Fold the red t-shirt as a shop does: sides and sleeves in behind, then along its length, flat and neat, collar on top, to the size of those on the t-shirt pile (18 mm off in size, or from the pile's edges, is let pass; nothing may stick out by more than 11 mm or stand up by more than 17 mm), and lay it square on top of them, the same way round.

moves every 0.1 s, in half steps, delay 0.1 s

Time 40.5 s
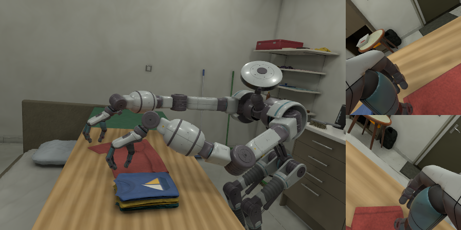C513 R402628577498600499407498463032t521531653i530584654m506584655e518574658 L454628505499600499593502537032t521468653i530415655m506415654e588607507

R502524499 L505522502
R502526499 L504524500e510508494
R502526499499500498500 L505526502
R502524499 L505528502502500499500
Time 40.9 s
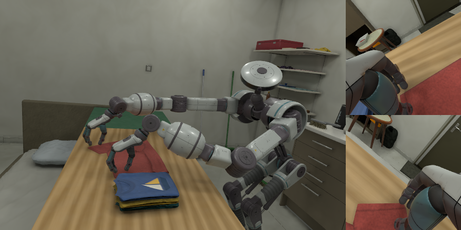C513 R402633577498600500407498463032t521531653i530584654m506584655e518576658 L455632505499600499593502537032t521468653i530415655m506415654e590610507

R503524501 L505524502
R503520501502500499500 L503518501
L501510502
R502504499 L501504502
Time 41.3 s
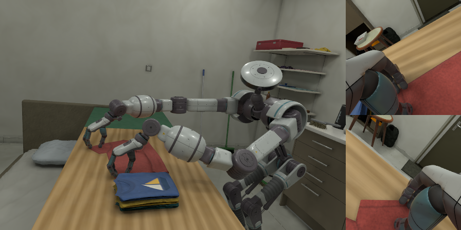C513 R402637577499600500407499463032t521532653i530584654m506584655e518579658 L456637505499600500593501537032t521468653i530415655m506415654e591612506

Rt500500501
hold
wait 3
L499502498
hold
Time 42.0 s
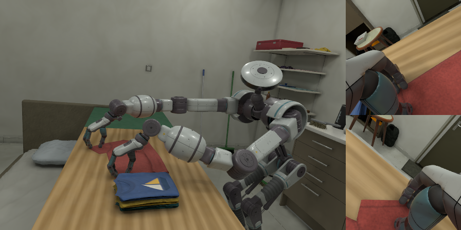C513 R403637577500600500407500463031t521532653i530584654m506584655e518579657 L456637505499600500593501537032t521468653i530415655m506415654e591612506

Rt500499500i500499501 Lt500501500
hold
Rt501498500
hold
Rt500504500i500494499m500496500 L500504500t500497500i500504500m500503500
R501506502t500505500i500492499m500495500 L501506502499500498500t500496500i500505500m500504500
R503506501t500505500m500495500 L503508501t500496500i500506500m500504500
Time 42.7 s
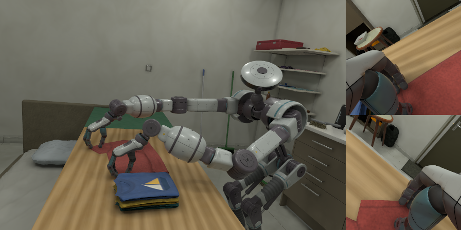C513 R403637577499600500407499463028t521533653i530581655m506582655e518579657 L456637505499600500593501537030t521467653i530418655m506417654e591612506

R504506502t500505500i500495500m500495500 L503506501t500496500i500506500m500504500
R504506502t500505500i500496500m500495500 L503506501502500499500t500496500i500506500m500504500
R504506502t500505500i500495500m500495500 L504506502t500496500i500506500m500504500
R504506502t500506500i500495500m500495500 L505506502t500496500i500506500m500504500
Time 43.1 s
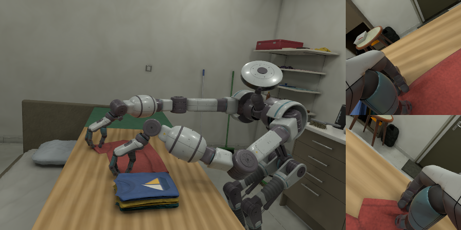C513 R404637578499600500407499463016t521538654i530574655m506576655e518579659 L457637506500600500593500537019t521463653i530425655m506422654e592612506

R504506502t500506500i500495500m500495500 L506506503t500496500i500506499m500504500
R504506502t500506500i500495500m500495500 L506508503t500496500i500507499m500504500
R504506502t500506500i500494500m500494500 L505508502t500496500i500506500m500504500
R504506502t500507500i500494500m500494500 L505506502t500496500m500504500
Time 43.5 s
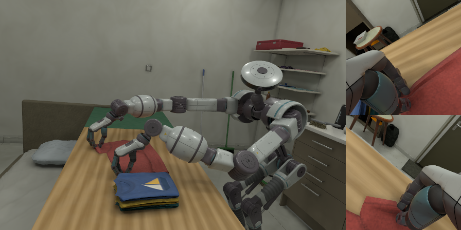C513 R405637578499600500407499463003t522544654i530568655m506569655e517579662 L458637506500600500593500537007t521457653i530432654m506428654e593613505

R503506501t500507499i500494499m500494499 Lt500496500i500505500m500504500
Rt500508499m500494500 L503508501t500496500i500506499m500504500
R500508500t500510497i500492497m500498499 Lt500495500m500504500
Rt502523492i499483494m501495497 Lt500494500m500504500
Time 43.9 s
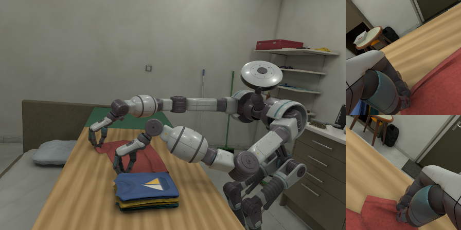C513 R405637578499600500407499463000t521548655i530566656m506563655e517579663 L459637506500600500593500537000t521454654i530437655m506432654e593614505

Rt504535485i498474489m501490494 Lt500493499i500502499m500505500
Rt505539482i498472487m501489494 Lt500498499m500505500
Lt501491497i499506498m500502499
Lt502478492i499515494m500505496
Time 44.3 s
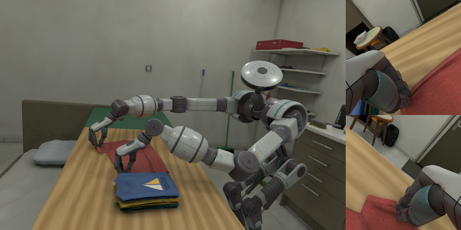C513 R406637578499600500407499463000t521549654i530564656m506562654e517579663 L459637506500600500593500537000t521453654i530436655m506437655e593614505

R498506501 Lt504466486i498522490m501508494
Lt505463483i498524488m501510494
Li497522489
hold
hold
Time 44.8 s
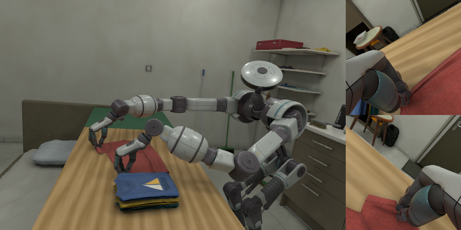C513 R406637578499600500407499463000t521549654i530565656m506562654e517579664 L459637507500600500593500537000t520449653i530439654m506435654e593614505

Lt505465484
R498504501
R501494502 L500502500498500501500
R504482502499500503500 L500498500
R509468504e495478532 L503492501499500503500
R513460506499500503500 L504486500499500503500
R520456507498500504500 L507486501498500505500
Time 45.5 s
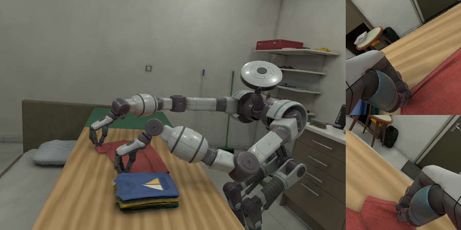C513 R406634579498600499407498463000t521549654i530565656m506562654e517577667 L459636507499600500593501537000t520449653i530439654m506435654e594614505

R523456508498500504500 L508484502497500506500
R528458512498500504500 L509486504497500506500
R531460510498500505500 L510486506498500505500
R533466513498500505500 L512490505498500505500
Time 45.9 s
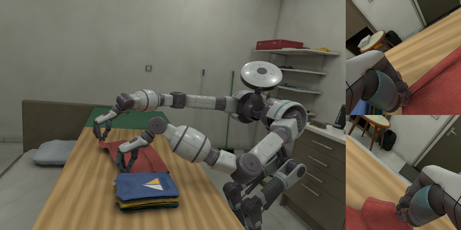C513 R411625580495600498407495463000t521549654i530565656m506562654e516573677 L460633507495600498593506537000t520449653i530439654m506435654e596615503

R532472512498500504500 L512490505498500505500
R529478511498500504500e503486542 L511494503498500504500
R525484507 L508496502499500503500
R515492505498498501500
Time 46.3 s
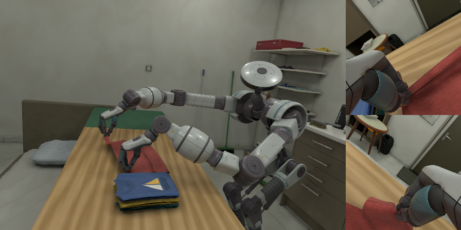C513 R417618583491600497407490463000t521549654i530565656m506562654e516570687 L462631508491600496592510537000t520449653i530439654m506435654e599617501

hold
hold
L500500500
hold
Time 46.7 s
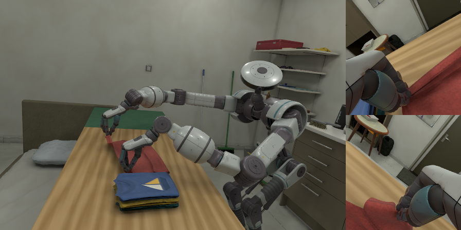C513 R419618584490599496408489463000t521549654i530565656m506562654e516570690 L463631508491599496592510537000t520449653i530439654m506435654e600617501

hold
hold
hold
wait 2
R512496505501500502500 L504498502499500503500
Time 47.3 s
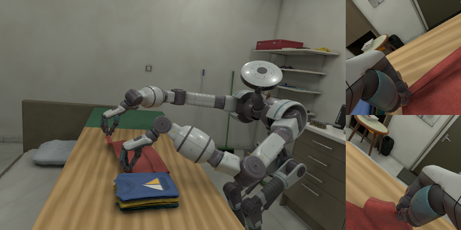C513 R419617584490599496408490463000t521549654i530565656m506562654e516570690 L463631508491599496592510537000t520449653i530439654m506435654e600617500

R524492509499500503500 L507498505498500504500
R536490514498500505500 L512498505498500504500
R544492516497500506500 L515498505498500505500
R550496520497500506500e508496555 L516500505497500506500
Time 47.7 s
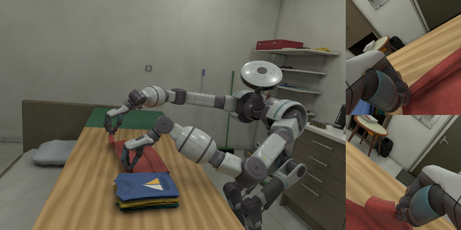C513 R424616586487599495408487463000t521549654i530565656m506562654e517569695 L465630509488599495592513537000t520449653i530439654m506435654e601618500

R553498520497500506500e511496560 L517500506497500506500
R556498521497500506500e512500558 L518500508498500508500e523510484
R559504524497500506500e514506557 L520502507498500508500
R559508524498500508500e516508557 L520500507496500509500
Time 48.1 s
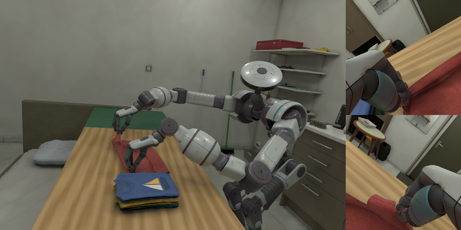C513 R435616590482598493409481464000t521549654i530565656m506562654e519570707 L468630510483598493591519537000t520449653i530439654m506435654e606621497

R562520524498500508500e516514553 L519504510496500509500
R559524524496500509500e517518550 L517504506496500509500
R557528523495500507500e517518546 L517506506498500508500
R553530520497500506500 L517506506498500508500
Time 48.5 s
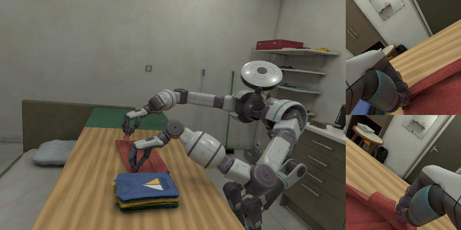C513 R447619595475596490411473464000t521549654i530564655m506562654e522572719 L471630511476597490590526536000t520449653i530439654m506435654e611624495

R548528519497500506500 L517508506498500508500
R543532515498500505500 L515508505497500506500
R536530514498500505500 L513506506497500506500
R529528511 L509506504498500505500
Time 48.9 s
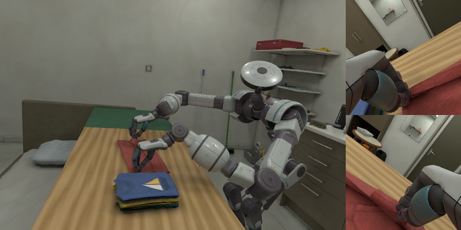C513 R456625598470595488412468465000t521549654i530564655m506562654e526577727 L475632513471595488588531535000t520449653i530439654m506435654e616627493

R524524509499500503500 L508506502498500505500
R515514505
R504506502
hold
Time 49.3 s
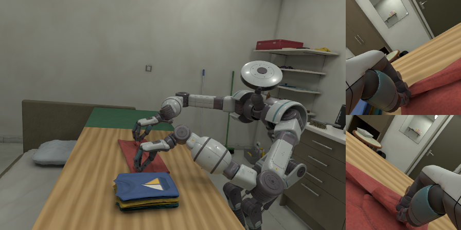C513 R460629600468594488413466465000t521549654i530564655m506562654e527580730 L476633513468594487587534535000t520448653i530439654m506435654e619629493

hold
hold
hold
R504504502e501494506 L500502500
R506508503
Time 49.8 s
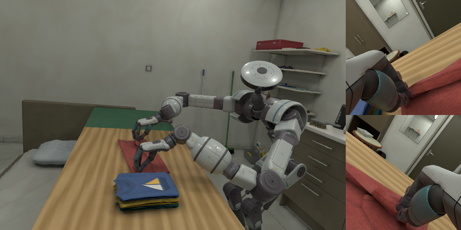C513 R460629600469594488413466465000t521549654i530564655m506562654e527580730 L476633513468594487587534535000t520448653i530439654m506435654e619629493

R506510503 L501504502
R505510502 L503502501
R504506502
R503502501
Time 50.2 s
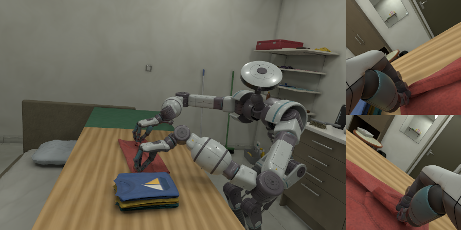C513 R461631601469594488413466465000t521549654i530564655m506562654e528580730 L476633513468594487587534535000t520448653i530439654m506435654e619630493

hold
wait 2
R501500502502500496500 L501500502502500495500
R504500502504500491500t504527488i499482492m500496496 L504500502504500491500t504477490i498513494m500505497
R505500502505500488500t502504496i499502498m500510499 L505498502505500488500t502499497i499494499m500492499
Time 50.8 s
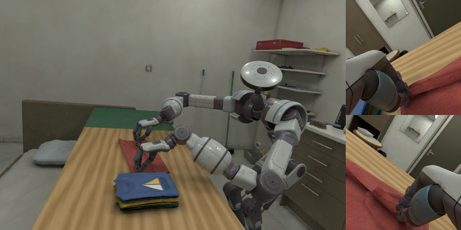C513 R462631601469594488412467465000t521549654i530564655m506562654e528580730 L476633513469594488588533535000t520448653i530439654m506435654e619630493

R505502502504500486500t500485499i498517500m500518500 L505502502504500486500t501517500i501482501m500482500
R505502502504500486500t500480500i498520500m500520501 L505500502504500486500t502521501i501481501m500483501
R505500502505500488500t500481501i499517499m500513501 L504500502505500488500i500484501m500488501
R505500502505500488500t500492501i500506500m500505501 L506498503506500487500t500507501m500496501
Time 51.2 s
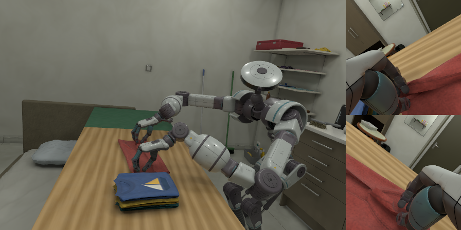C513 R463631601478597491410476464020t521538653i530579655m506580654e527578729 L478633514478597491590524536020t521461653i530423655m506419654e616627493

R505500502505500488500t500499501i500501500 L506500503506500487500m500499500
R505500502505500488500t500501500i500499500e496484493 L505500502505500488500
R505500502505500488500 L504500502505500488500
R505500502505500488500 L504498502505500488500
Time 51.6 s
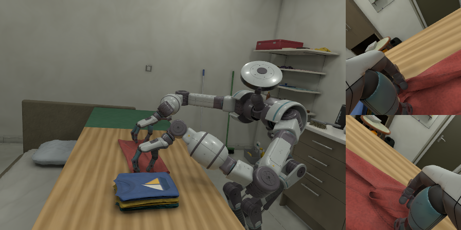C513 R465631602486599494408485463033t521531654i530585655m506585655e526576728 L479634515486599495592515537032t521469654i530416655m506416654e614625494

R504500502505500488500 L505500502505500488500
R503500501 L503500501502500492500
hold
hold
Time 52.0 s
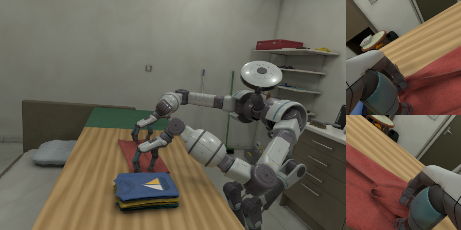C513 R466631602493600497407493463032t521531653i530584654m506585655e525574726 L480634515493600498593507537032t521468654i530416655m506416654e611623494

L500500500
R501500502501500497500
R504504502504500491500 L503504501504500491500
R508508502506500483500 L505506502506500483500e483480503
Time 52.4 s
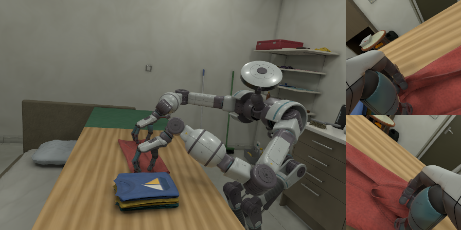C513 R466632603494600498407494463032t521531653i530584654m506585655e525574726 L481634515494600498593506537032t521468654i530416655m506416654e611623495

R516508505508500482500 L510504506507500480500
R525506507507500484500 L517504509505500485500
R533502509504500491500 L522502510504500491500
R536500512 L527500510
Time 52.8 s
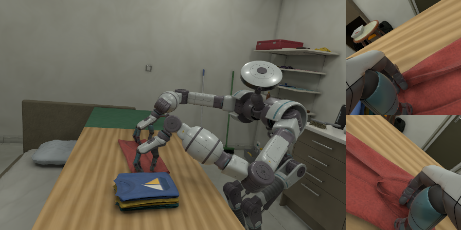C513 R470633604506600503407506463032t521531653i530584654m506585655e525573724 L484635517506600502593494537032t521468654i530416655m506416654e608620495

R537498513e508494518 L528500512
R537498513e508492518 L528500514
R535496512 L525500511500500500500
R532496512 L524498509
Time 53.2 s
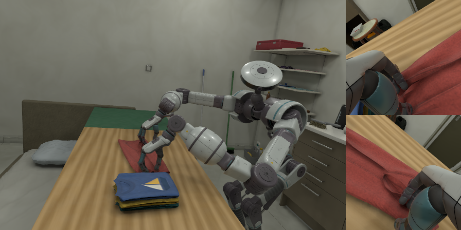C513 R478633607506600503407507463032t521531653i530584654m506585655e526572728 L489634519506600503593493537032t521468654i530416655m506416654e611621494

R527490510 L520494507
R524484509 L517488506
R518472508500500500500 L513476506500500500500
R515462505 L510462506499500503500
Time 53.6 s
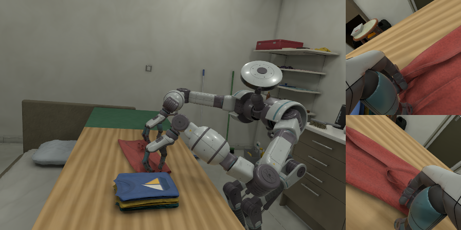C513 R484630609506600503407507463032t521531653i530584654m506585655e528572731 L493633521506600503593493537032t521468654i530416655m506416654e613622492

R514450504499500503500e505476513 L510450506
R515444505e505472509 L512446505499500503500
R513446506499500503500e506476510 L511448503499500503500
R512456505499500503500e505482509 L508456502
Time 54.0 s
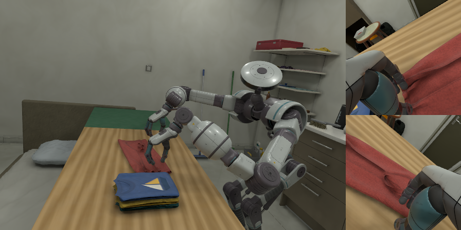C513 R486620610504600502407505463032t521531653i530584654m506585655e529568734 L495623522504600502593496537032t521468654i530416655m506416654e612620491

R506476503 L505476502
hold
hold
hold
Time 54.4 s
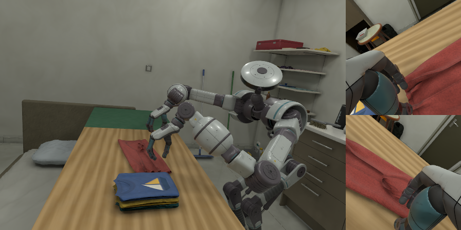C513 R487616611503600502407504463032t521531653i530584654m506585655e529565735 L496618522503600502593496537032t521468654i530416655m506416654e612617491

hold
L501500502498500501500
R499500498
R489502493499500498500
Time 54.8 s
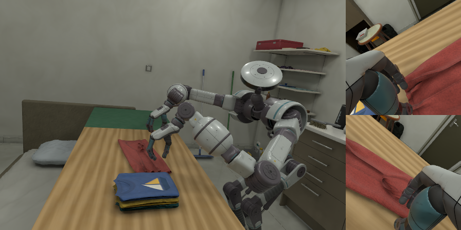C513 R487616610503600502407504463032t521531653i530584654m506585655e529565734 L496618522503600501593497537032t521468654i530416655m506416654e612617491

R476502486501500497500 L499500498
R466506480502500495500
R459510477502500495500
R453516474503500494500
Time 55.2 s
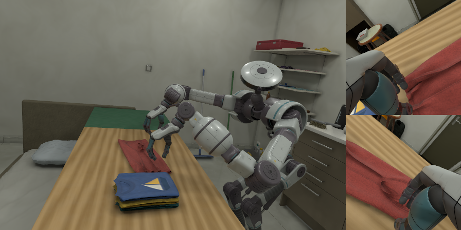C513 R482616607506600502407507463032t521531653i530584654m506585655e528566731 L496618522503600501593497537032t521468654i530416655m506416654e612617491

R448518474503500494500e482502460
R446522473503500494500e482502455
R444526474502500495500e483508459
R442532475e483510454
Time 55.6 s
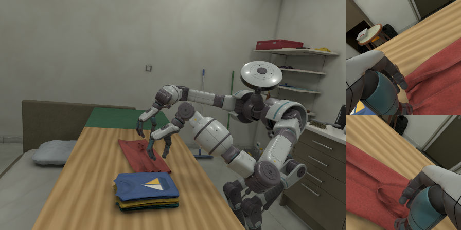C513 R472620602511599505408512463032t521531653i530584654m506585655e524567722 L496618522503600501593497537032t521468654i530416655m506416654e612617491

R443534477501500497500
R452536481
R467540487
R485540495
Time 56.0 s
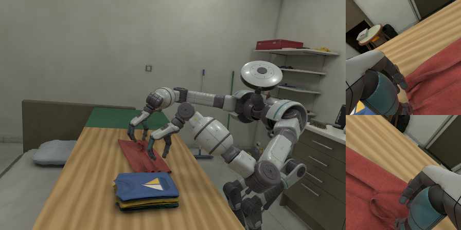C513 R462628598514599505408515463032t521531653i530584654m506585655e521569714 L496618522503600501593497537032t521468654i530416655m506416654e612617491

R501532502
R516520507
R524506509
R528500512e505494518
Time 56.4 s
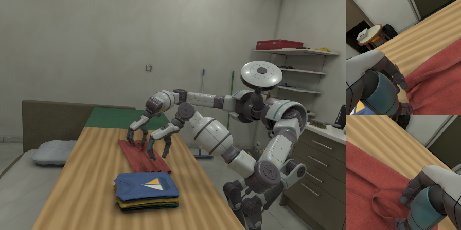C513 R462633598513599505408514463032t521531653i530584654m506585655e521573713 L496618522503600501593497537032t521468654i530416655m506416654e612617491

R532500512
R533500513
R534502515
R534500515
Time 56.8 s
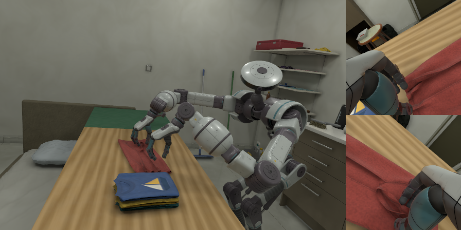C513 R469633601513599505408514463032t521531653i530584654m506585655e522572718 L496618522503600501593497537032t521468654i530416655m506416654e612617491

R532500516
R531500514
R530500513e507494521
R529498511
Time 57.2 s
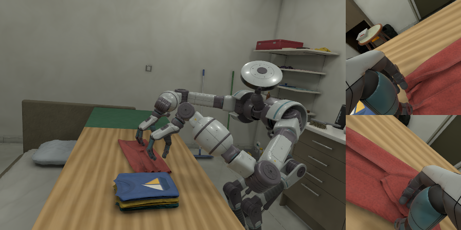C513 R476633604513599505408514463032t521531653i530584654m506585655e524573723 L496618522503600501593497537032t521468654i530416655m506416654e612617491

R529496511
R528492509
R527488510
R521478509
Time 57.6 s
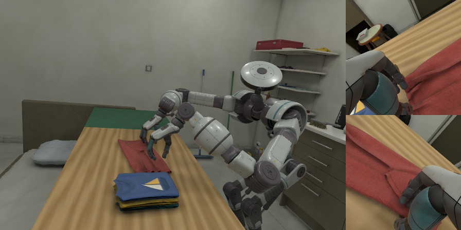C513 R481632606513599505408514463032t521531653i530584654m506585655e525572726 L496618522503600501593497537032t521468654i530416655m506416654e612617491

R518474508
R509480504
hold
hold
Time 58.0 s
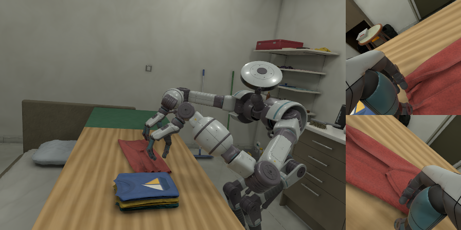C513 R484628607513599505408514463032t521531653i530584654m506585655e526571729 L496618522503600501593497537032t521468654i530416655m506416654e612617491

hold
B500499501
B500497502
B501494504
